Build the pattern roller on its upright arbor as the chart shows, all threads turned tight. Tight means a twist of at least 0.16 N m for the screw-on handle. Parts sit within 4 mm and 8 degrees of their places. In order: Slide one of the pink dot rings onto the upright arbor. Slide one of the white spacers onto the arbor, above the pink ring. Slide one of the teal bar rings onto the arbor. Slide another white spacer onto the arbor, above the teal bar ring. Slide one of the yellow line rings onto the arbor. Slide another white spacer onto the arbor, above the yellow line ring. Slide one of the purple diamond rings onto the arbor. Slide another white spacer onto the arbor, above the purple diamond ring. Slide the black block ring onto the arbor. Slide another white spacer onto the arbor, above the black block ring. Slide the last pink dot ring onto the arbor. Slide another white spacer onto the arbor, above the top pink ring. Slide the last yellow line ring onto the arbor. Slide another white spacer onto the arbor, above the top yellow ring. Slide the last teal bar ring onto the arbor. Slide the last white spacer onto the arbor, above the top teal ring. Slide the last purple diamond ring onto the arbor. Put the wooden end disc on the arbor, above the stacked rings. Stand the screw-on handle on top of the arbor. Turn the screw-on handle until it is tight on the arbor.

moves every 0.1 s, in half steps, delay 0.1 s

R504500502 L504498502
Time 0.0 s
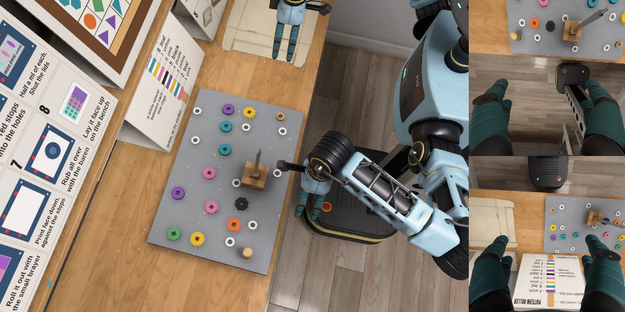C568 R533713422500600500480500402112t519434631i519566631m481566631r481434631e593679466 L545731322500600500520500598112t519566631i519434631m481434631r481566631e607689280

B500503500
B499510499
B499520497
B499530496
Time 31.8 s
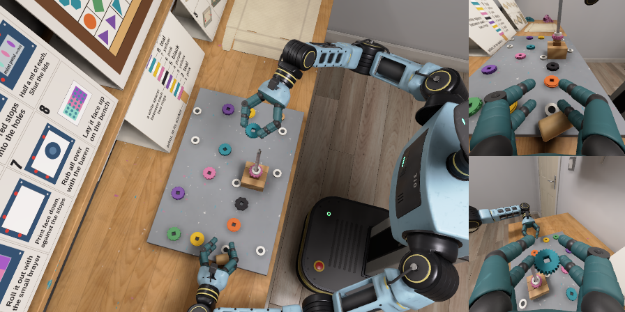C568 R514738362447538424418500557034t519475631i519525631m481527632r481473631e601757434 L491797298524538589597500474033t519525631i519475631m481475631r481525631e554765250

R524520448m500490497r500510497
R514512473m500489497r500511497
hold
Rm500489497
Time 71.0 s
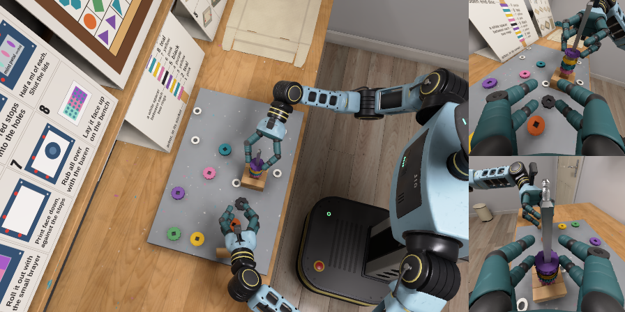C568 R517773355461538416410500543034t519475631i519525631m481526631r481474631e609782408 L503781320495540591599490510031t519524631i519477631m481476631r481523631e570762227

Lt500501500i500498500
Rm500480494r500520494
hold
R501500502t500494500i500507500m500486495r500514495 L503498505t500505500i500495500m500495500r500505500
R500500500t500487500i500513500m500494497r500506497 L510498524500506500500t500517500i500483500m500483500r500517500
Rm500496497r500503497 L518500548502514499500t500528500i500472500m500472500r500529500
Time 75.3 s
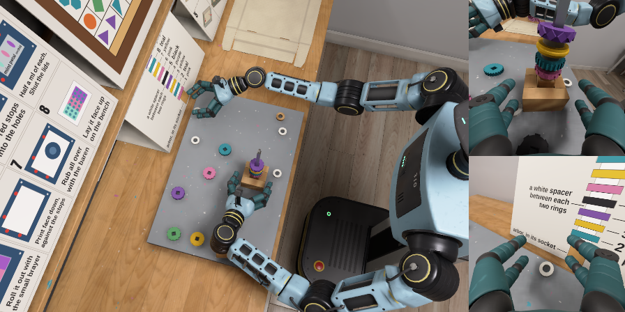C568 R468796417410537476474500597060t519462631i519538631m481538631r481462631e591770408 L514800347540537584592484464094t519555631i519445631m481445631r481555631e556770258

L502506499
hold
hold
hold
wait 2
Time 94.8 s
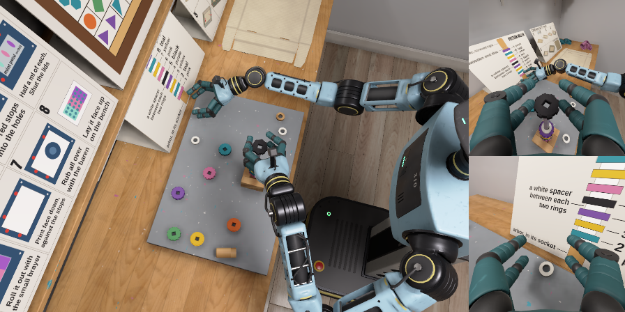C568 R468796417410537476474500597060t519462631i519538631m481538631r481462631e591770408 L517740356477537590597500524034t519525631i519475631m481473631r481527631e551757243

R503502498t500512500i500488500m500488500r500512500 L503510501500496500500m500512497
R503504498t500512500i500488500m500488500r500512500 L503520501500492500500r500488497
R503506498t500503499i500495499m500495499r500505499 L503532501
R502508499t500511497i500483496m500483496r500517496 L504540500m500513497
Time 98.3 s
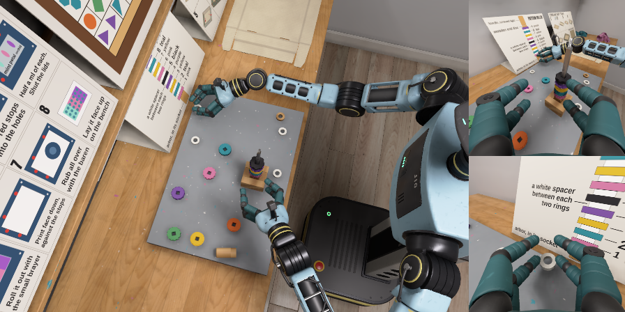C568 R470793414410538477475500597021t519481631i519518631m481521632r481482631e594773407 L511764330462537585591500541056t519536631i519464631m481465631r481535631e571752219

R543380436 L399562572498474501500
R549380430m500494498 L408568587498472501500
R553386425498500501500 L418572595498474501500
R555390421m500493498r500504498 L427576599498474501500
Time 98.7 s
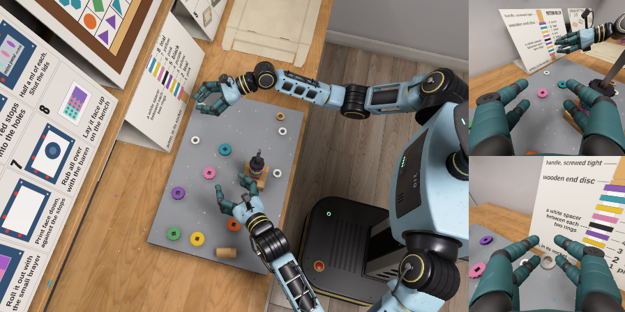C568 R476775404410538477475499597021t519481631i519518631m481521632r481482632e598777406 L495774340451537579585500553056t519536631i519464631m481464631r481535631e564767237

R558394419 L437584600500476500500
R562398417 L446590595500480500500
R566402412m500493498 L457588578500484500500
R569408410 L467578558e495516580
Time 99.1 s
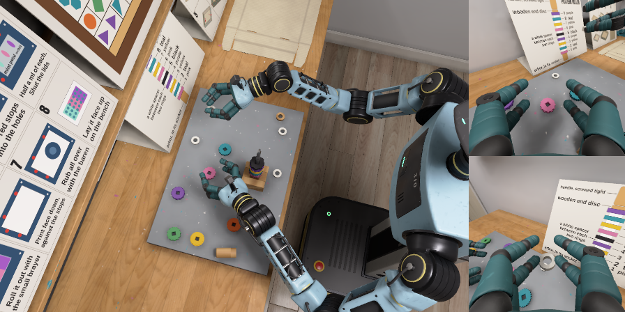C568 R485759392410537477475500597021t519481631i519518631m481520631r481481631e599779402 L484787354443537573579499562056t519536631i519464631m481464631r481535631e563776256

R576414406 L480554533
R579422404 L492530517
R585432401m500493498
R589442401
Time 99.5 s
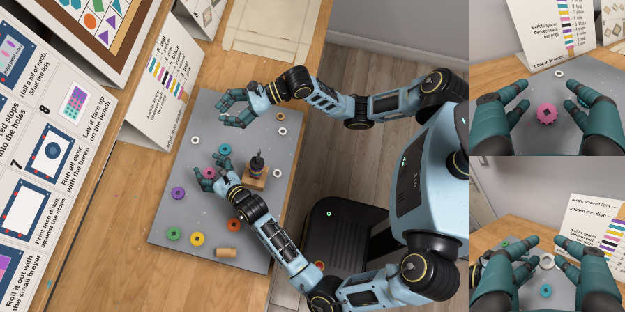C568 R496746378410537477475500597021t519481631i519518631m481519631r481481631e599780397 L480795360441537571577500564056t519536631i519464631m481464631r481535631e562776262

R591458399r500506498
R592476401
R582494412
R568504428
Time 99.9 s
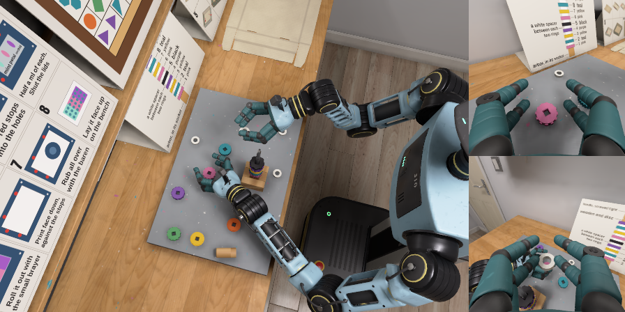C568 R510740363410537477475500597021t519481631i519518631m481519631r481481631e601782390 L480796360440538571576500564056t519536631i519464631m481464631r481535631e562776262

R544508454m500493498r500507498
hold
hold
R505500497
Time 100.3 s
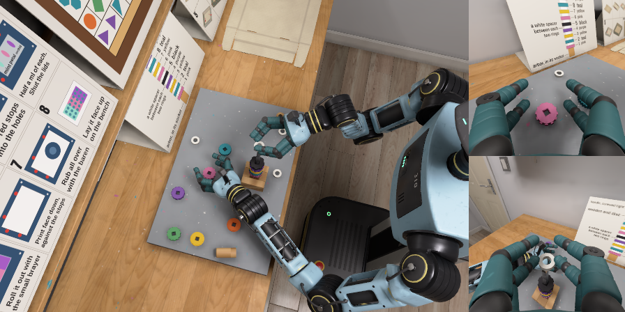C568 R516741356410537477475500597021t519481631i519518631m481519631r481481631e604783388 L480796360440538571576500564056t519536631i519464631m481464631r481535631e562776262

Rm500492498
hold
Rr500508498
hold
R502506499 L502502499t500498500i500504500m500504500r500496500
R500518500 L502506499t500490499i500515498m500515498r500485498
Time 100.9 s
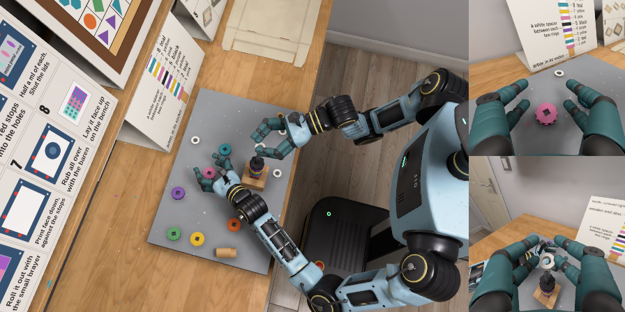C568 R517741355410537476475500597021t519481631i519518631m481519631r481481631e604784388 L480796360440538571576500564055t519536631i519465631m481465631r481535631e562776262

R500532500 L502510499t500496500i500505500m500505500r500495500
R501542502e530514514 L503510501t500488498i500517497m500517497r500483497
R501552502r500509497e541516517 L503514501t500502501i500495501m500495501r500505501
R503564501e551518518 L503518501
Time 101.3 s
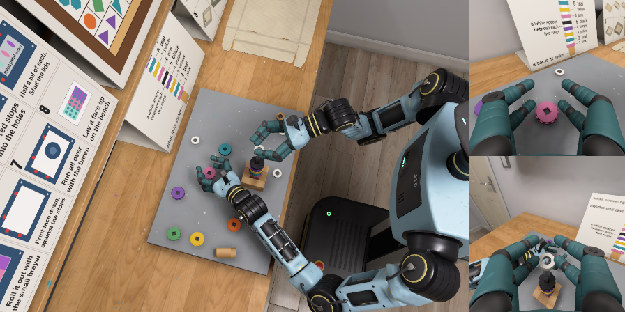C568 R516746355410537477475500597021t519481631i519518631m481519631r481481631e608786389 L480798360440538571576500564033t519526630i519477630m481477630r481522630e563777263

R503580501e562520516 L503524501t500506501
R503594498e570520515 L503526501i500495500
R503594501 L503526501
R503580501r500509497 L502522499
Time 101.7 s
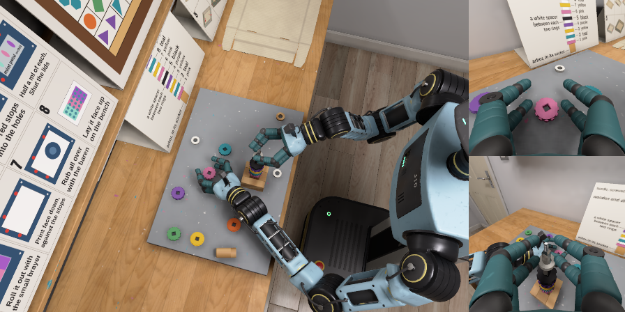C568 R516760355410537476475500597021t519481631i519518631m481519631r481481631e619789392 L480802360440538571576500564048t519532631i519468631m481468631r481531631e563777263

R503556501 L502516499r500501500
hold
Rr500510497
hold
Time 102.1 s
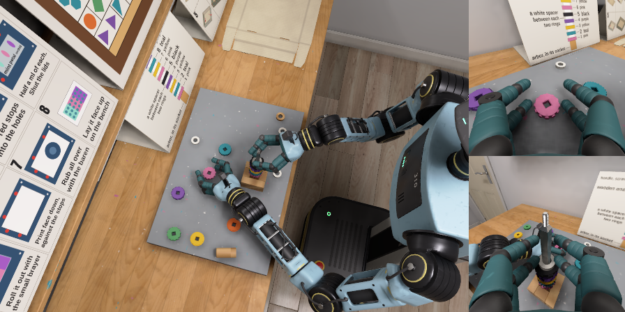C568 R516767355410537476475500597021t519481631i519518631m481519631r481481631e624790393 L480804360440537571576500564048t519532631i519468631m481468631r481532631e563777264

hold
Rt500494500i500506500m500498498r500503498 L503500501t500495500i500505500m500505500r500495500
R500500500t500493500i500508500m500500498r500501498 L504500500
Ri500507500m500501498r500500498 Lt500495500i500505500r500495500
R504498500m500502499r500499499 Lt500496500i500504500m500505500r500496500
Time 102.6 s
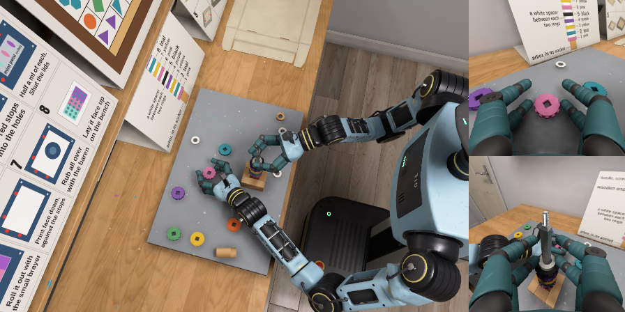C568 R516767355410537476475500597031t519476631i519524631m481520630r481480630e624790393 L480804360440537571576500564041t519528631i519471631m481470631r481529631e564777263

R528490507m500503500r500498500 L503500501500500500500t500495498i500508498m500509498r500492498
R551484518m500503500r500497500 L503496501t500490497i500516496m500518496r500484496
R558486549m500503501r500496501 L503476501t500488496i500520494m500523493r500479493
R548496578m500503501r500496501 L503450501t500492498i500512496m500519495r500483495
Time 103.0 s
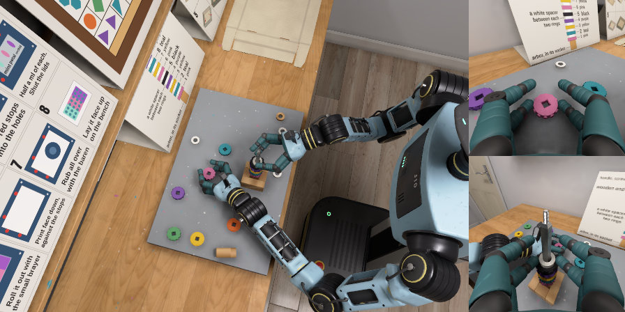C568 R520765357410537476475500597035t519475631i519526631m481523630r481478630e628790394 L480804360440538571577500564022t519520629i519482629m481472631r481525631e564778263

R509514598500502500500r500497501e534488566 L503414501500498500500t500507503i500490503m500503500r500500501
R468530604502504499500r500498501e508486563 L506388501m500503500
R430542597502508499500e480486548 L509370499m500504500r500499500
R409548589500510500500 L511358498500496500500m500505499
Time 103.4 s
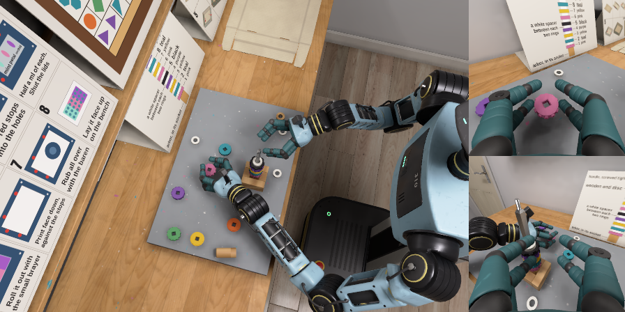C568 R521768371410538477475500597035t519475631i519526631m481525631r481475631e631788404 L481791360440538570576500565028t519523631i519479630m481472631r481528632e562776262

R398550575500512500500 L516354495t500501500m500505499r500496499
R390552565500514500500 L521352496501494502500m500505499e470474504
R385552554500514500500 L527352495i500499500m500506499r500495499
R381554543500514500500 L536354494501494502500r500494499
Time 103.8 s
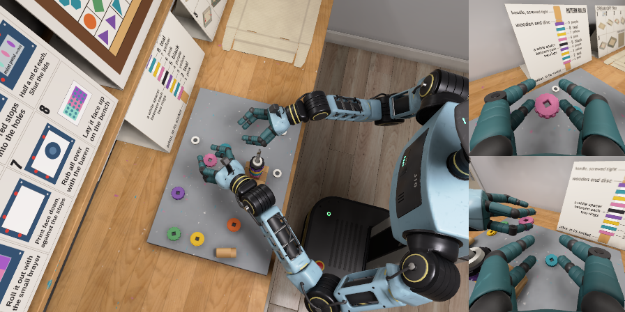C568 R505776383409538482481500598035t519474631i519526631m481525631r481474631e622787405 L483769359438538569575500567033t519525631i519476631m481473631r481528632e558773262

R378556531501514502500 L545358493500494500500
R376558520501512502500 L558362490m500506499r500493499
R379562509503512501500 L576376491500496500500m500507499r500493498
R383564501502510499500 L597396490500496500500r500492498e479480515
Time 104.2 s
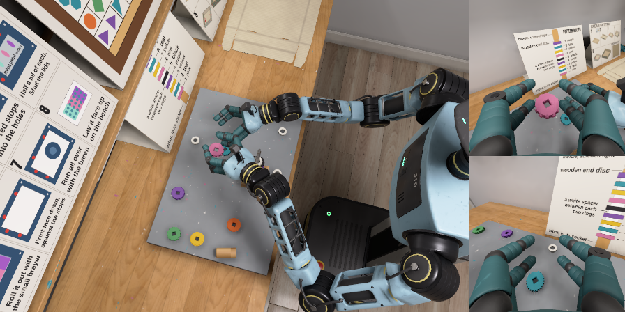C568 R485785388408538488488501599035t519474631i519526631m481525631r481475631e608783401 L490748358436538567573500569034t519525631i519475631m481473631r481528632e554769265

R403564499 L616434490500496500500r500492498e495496508
R425556500 L626472491500496500500m500508499r500492498e510512501
R454540502 L617504491m500508498r500491498
R478522502501502502500 L599518493m500509498
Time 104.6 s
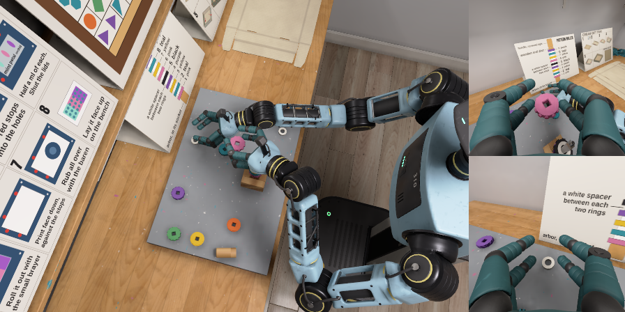C568 R470795389408538492491500600035t519474631i519526631m481525631r481475631e597778397 L506738357435537566571500571034t519525631i519475631m481473632r481527631e554770266

L566518497r500491498
Lr500490498
Lm500510498
hold
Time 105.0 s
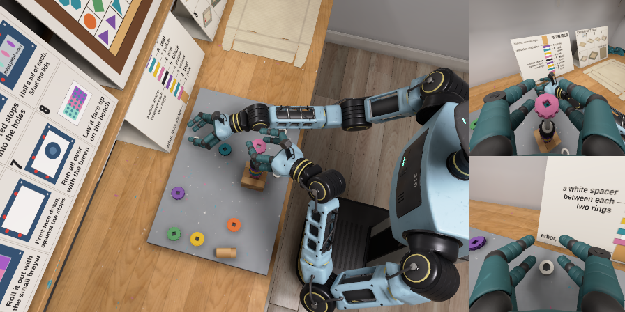C568 R468797389408538492492500600035t519474631i519526631m481525631r481475631e596777396 L516740356434537565571500571034t519525631i519475631m481473632r481527631e557772265

R502498499 Lr500489498
Lm500511497
hold
Lr500488497
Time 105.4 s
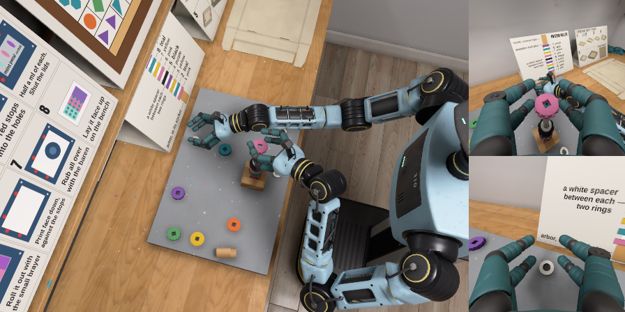C568 R468797389408538492492500600035t519474631i519526631m481525631r481475631e596777396 L517740356434538566571500571034t519525631i519475631m481473631r481527631e557772265

R502504499i500499500 L502506499m500512497
R502516499 L502516496
R501526497 L502530496r500487497
R501532497 L503540498
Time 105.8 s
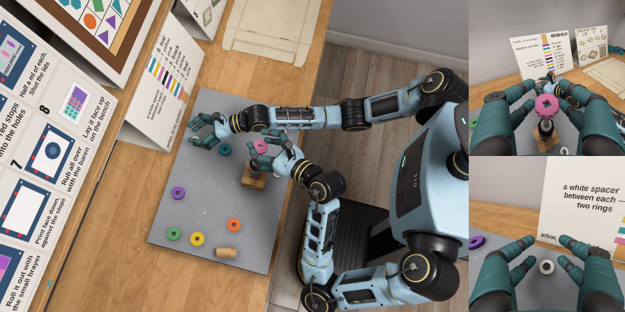C568 R468799389408538492492500600035t519474631i519525631m481525631r481475631e595777396 L517742356434538566571500571034t519525631i519475631m481473631r481527631e558773264

R502532499 L502550499m500513497
R502528499 L502560499r500486497
R502520499 L502572499m500513496r500486496e535518462
R502510499 L502584499
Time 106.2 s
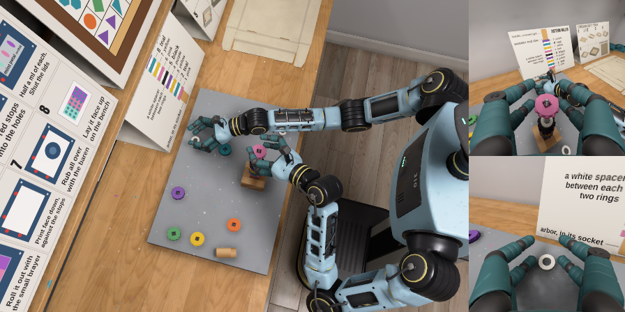C568 R468804389408538492492500600035t519474631i519525631m481525631r481475631e595777396 L517751356434537566571500571034t519525631i519475631m481473631r481527631e563776260

L502586499m500514496r500485496
L502574499
L503552501r500485496
L503528501
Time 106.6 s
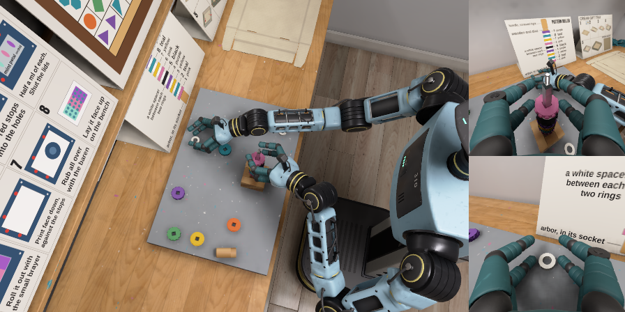C568 R468804389408537492492500600035t519474631i519525631m481525631r481475631e595777396 L517763356434537566571500571034t519525631i519475631m481473631r481527631e569779255

Lm500515496r500484496
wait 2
Lm500516496
Rm500500501 Lr500483496
Rt500505500i500495500m500496500r500505500 Lt500510500i500490500m500505498r500494497
R503502501 L500500500m500504498r500496498
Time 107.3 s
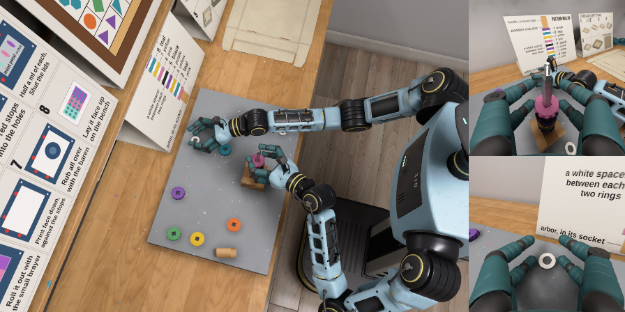C568 R468804389408537492492500600034t519475631i519525631m481525631r481475631e595777396 L517765356435537566571500571035t519525631i519475631m481473631r481527631e570779254

Ri500495500m500495500 Lm500502498r500497498
Rt500504500i500496500m500495500r500506500 Lm500502499r500498499
Rt500505499i500492498m500491498r500510497 L510494489m500500499r500500499
Rt500512496i500482493m500481493r500521492 L528486469m500499500r500501499
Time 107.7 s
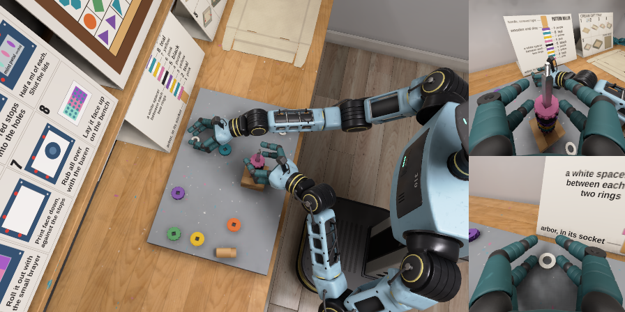C568 R468804389408537492492500600023t519481631i519519631m481522631r481477632e595777396 L517765356435538566571500571053t519535631i519466631m481472630r481528630e570779254

Rt500515494i500477490m500475490r500527489 L533494440m500498500r500502500e520488434
Rt500497502i500505502m500499501r500500501 L519514409m500497501r500503500
R504490500 L491538390m500494501r500506501
R504468500t500491503e501500509 L460554386
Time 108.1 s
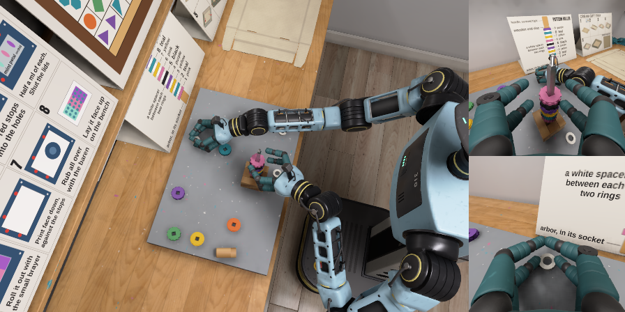C568 R468804389408537492492500600004t519488629i519508627m481519631r481481631e595777396 L520765346434537566571500571054t519535631i519465631m481470630r481530630e575777241

R504438500m500498500 L435562394498504501500r500504501
R510404496t500499500 L417562403498506501500m500498500
R516382492500496500500 L406556412496516505500
R525368487500490500500m500497499r500503499 L402550422495528508500
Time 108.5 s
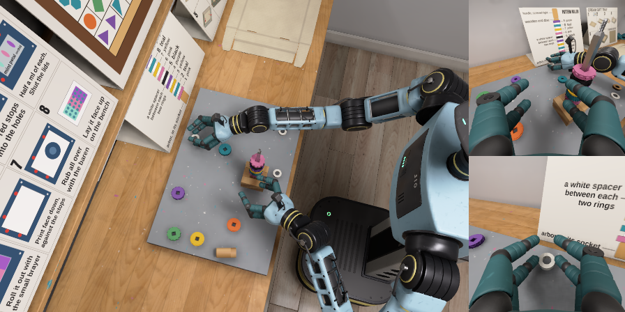C568 R468795389408538492492500600020t519482631i519518631m481520632r481480632e596778397 L510775330436538567573500569054t519535631i519465631m481466631r481534631e578766224

R529376482500486500500 L408536435496534509500
R527400483500484500500e498490532 L423522447496530509500
R527424486500486500500m500497499r500503499e497490530 L441512461497524507500
R523438488500486500500m500497498r500504499 L451508467497518507500e452418494
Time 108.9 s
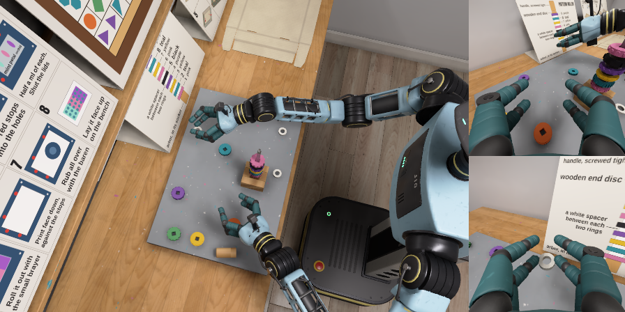C568 R472777386409538487486500599021t519482631i519518631m481519632r481480632e596777401 L497781321447537577583505555054t519535631i519465631m481465631r481535631e570749218

R523444488500488500500 L457508472496516505500e461438501
R527436483498486501500 L449510470494518506500e471480513
R539416476498480501500r500504499 L433514468494530509500e477532531
R554398466498474501500m500496499 L416518467495540510500e470564554
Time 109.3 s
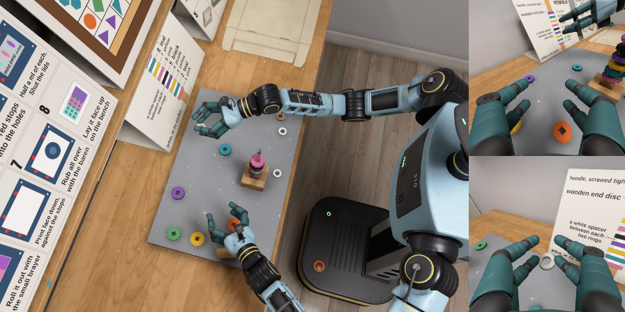C568 R476768383410538480479500598021t519482631i519518631m481519631r481480631e596775404 L489783317454538580588509547054t519535631i519465631m481465631r481535631e565743219

R566390459500470500500r500505499 L402524464498548513500e452572582
R577392450500468500500 L402528464500544512500
R586400445500466500500 L414536466501532509500
R595412437500466500500r500505498 L438536475499520506500
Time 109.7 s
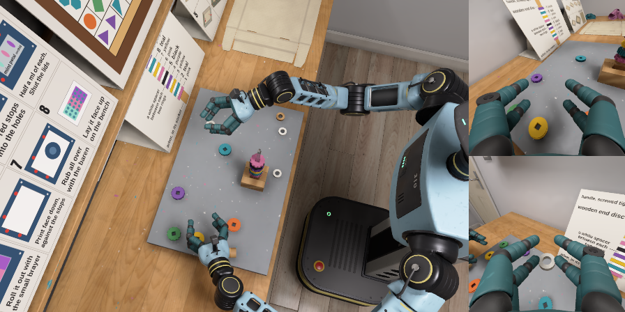C568 R486751377413538467465500594021t519482631i519519631m481519631r481481632e595773409 L474787311472538588596515524054t519535631i519465631m481465631r481535631e557753232

R603426432500468500500 L464526484499508503500
R610446427500470500500m500495500
R615466424500474500500
R609486426500478500500
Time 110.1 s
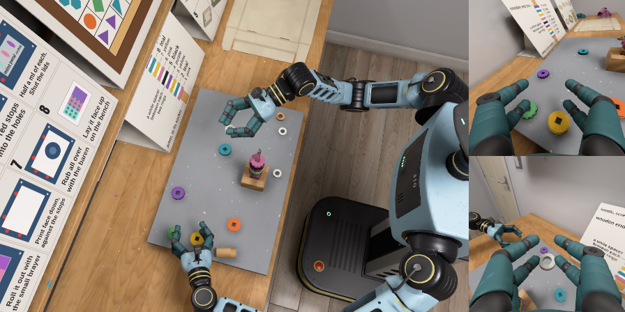C568 R501740366419538454450500587021t519482631i519519631m481520631r481481631e597774410 L468791308477537590597516518054t519535631i519465631m481465631r481535631e553755238

R594502435m500494499
R571510451499490498500r500505499
R544508473m500494498
hold
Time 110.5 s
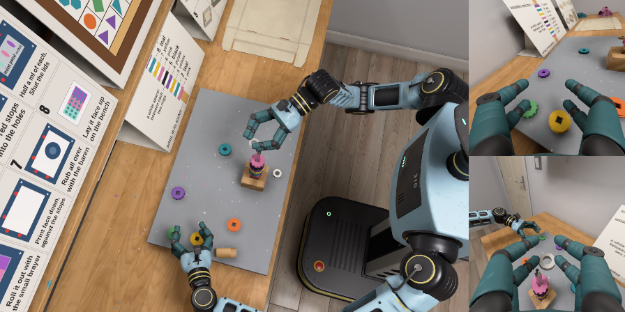C568 R515740356423538448444499583021t519482631i519519631m481519632r481481631e602777409 L468792308476537590597516519054t519535631i519465631m481465631r481535631e553755238

R510502496m500494498
Rm500494498r500506498
Rr500507498
hold
R503498501m500494498
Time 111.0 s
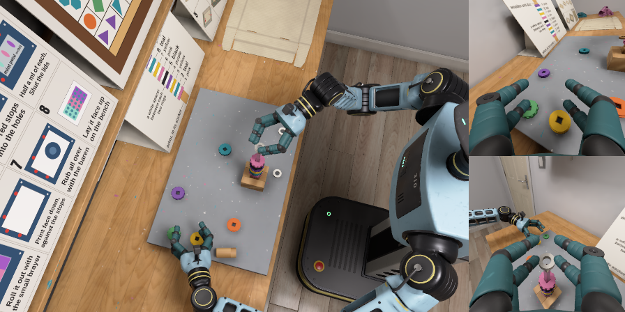C568 R516741355424538447443500582021t519482631i519519631m481519631r481481631e602777409 L468792308476538590597516519054t519535631i519465631m481465631r481535631e553755238

hold
L504498502
Rr500508498
hold
Rm500494497
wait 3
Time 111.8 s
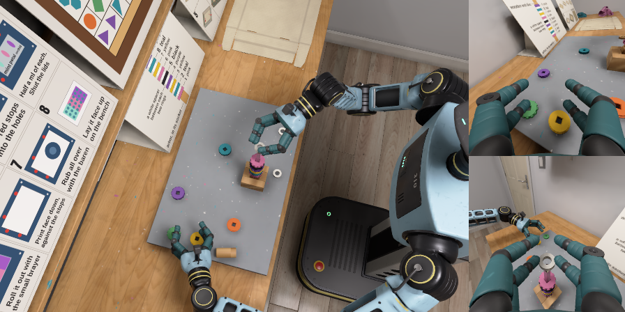C568 R516741355424538447443500582021t519482631i519519631m481519631r481481631e602777409 L468792308476538590597516519054t519535631i519465631m481465631r481535631e553755238

Rm500493498
R503504501 L500498500t500498500i500503500m500503500r500497500
R503514501r500508497 L498502497t500493499i500511499m500511499r500489499
R503526501 L496506493t500497500i500504500m500504500r500496500
R503536501 L495510491i500500501m500500501r500501500
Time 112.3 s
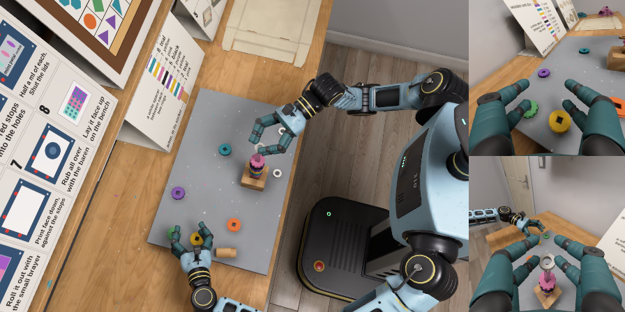C568 R516742355424538447443500582021t519482631i519519631m481519631r481481631e603778409 L468792308476538590597516519045t519531631i519470631m481470631r481530631e553755238

R504544502m500492499 L492514491t500502500i500497500m500496500r500504500
R504552502 L492520491m500497500
R504562502 L492526491r500501500
R503572501 L495532491i500499500
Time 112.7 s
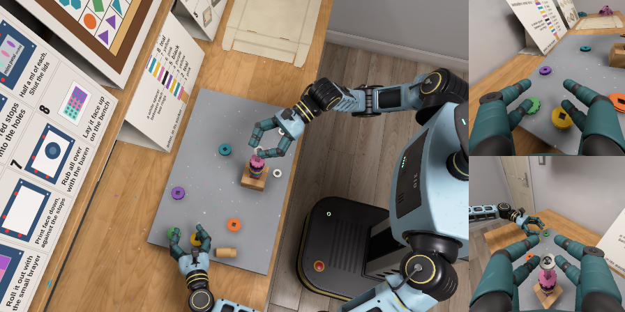C568 R517749355424538447443500582021t519482631i519519631m481520632r481482631e609781409 L466795306477537590597516519048t519532631i519469631m481468631r481532631e552756241

R503574501r500507498 L497534495
R503566501m500491497 L498530497
R503550501e532508506 L500522500
L502512499
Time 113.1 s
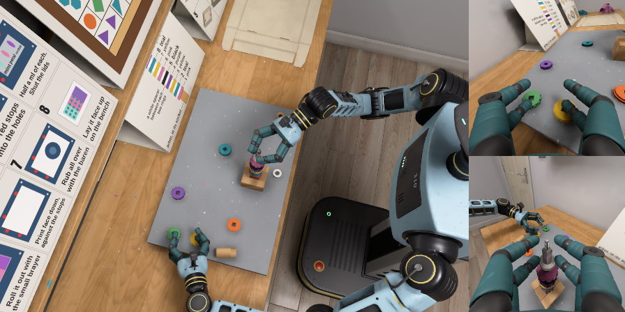C568 R517760355424538447443500582021t519482631i519519631m481519632r481481631e616784409 L465800305476537590597516519048t519532631i519468631m481468631r481532631e551757245

R503512501m500491497 L503506501
hold
Rm500491497
Rr500508498
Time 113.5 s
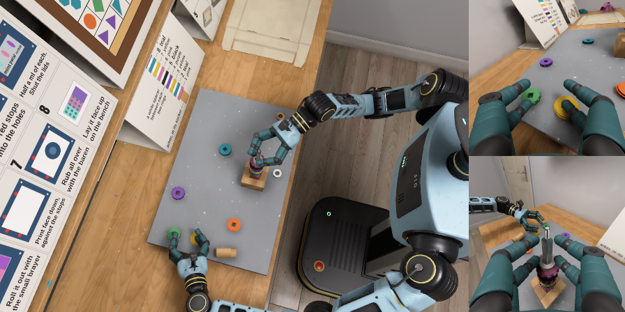C568 R517762355424538447443500582021t519482631i519519631m481519631r481481631e617784410 L465801305476537590597516519048t519532631i519468631m481468631r481532631e551757246

hold
hold
Rm500491497 Le502512511
Lr500501501e506522517
